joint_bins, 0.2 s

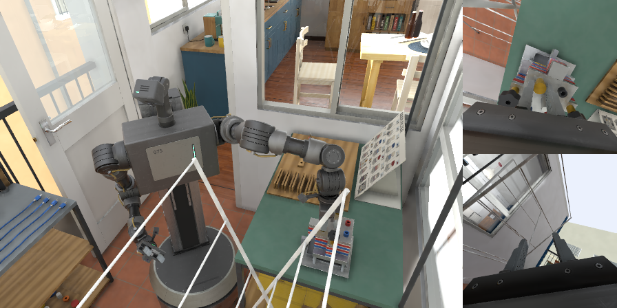R joints -33 -4 0 108 -21 47 116, 344 -174 785, 81 19 56, -31 -67 68, 50. L joints 119 -6 117 82 71 31 -107, 573 425 956, 0 0 -100, -84 54 0, 24. Torso joints 624. Base. Camera 1220 -90 1862, -77 23 -59, 33 94 -6

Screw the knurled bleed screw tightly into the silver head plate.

128 128 128 128 128 128 128 116 128 128 128 128 128 128 52 1 128 128 128 128
